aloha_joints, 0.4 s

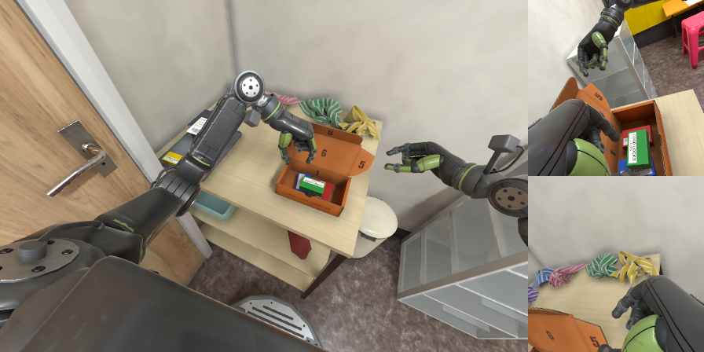R joints 38 54 -36 106 76 -40 58, 543 -157 956, 8 85 -53, 100 -10 -1, 21, tips 15 21 124, 16 72 125, 6 43 75, -10 40 66, -22 39 60. L joints 46 19 -22 94 75 -97 -27, 479 69 936, -12 -19 -97, -28 95 -15, 24, tips 15 -20 125, 15 -74 125, 6 -44 74, -10 -40 66, -22 -39 59. Torso joints 373. Base. Camera 94 25 1336, 59 22 -78, 35 -94 0
[0.810, 0.325, -0.384, 1.640, 1.305, -1.687, -0.463, 0.25, 0.015, -0.020, 0.125, 0.015, -0.074, 0.125, 0.006, -0.044, 0.074, -0.010, -0.040, 0.066, -0.022, -0.039, 0.059, 0.666, 0.934, -0.635, 1.841, 1.321, -0.697, 1.006, 0.22, 0.015, 0.021, 0.124, 0.016, 0.072, 0.125, 0.006, 0.043, 0.075, -0.010, 0.040, 0.066, -0.022, 0.039, 0.060, 0.373, 0.000, 0.000, 0.000]

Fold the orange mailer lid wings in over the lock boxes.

[0.776, 0.388, -0.284, 1.648, 1.308, -1.679, -0.243, 0.22, 0.015, -0.022, 0.124, 0.015, -0.071, 0.125, 0.006, -0.043, 0.074, -0.010, -0.040, 0.066, -0.021, -0.039, 0.060, 0.666, 0.934, -0.635, 1.842, 1.320, -0.697, 1.006, 0.22, 0.015, 0.021, 0.124, 0.015, 0.072, 0.125, 0.006, 0.043, 0.075, -0.011, 0.040, 0.066, -0.022, 0.039, 0.059, 0.373, 0.000, 0.000, 0.000]
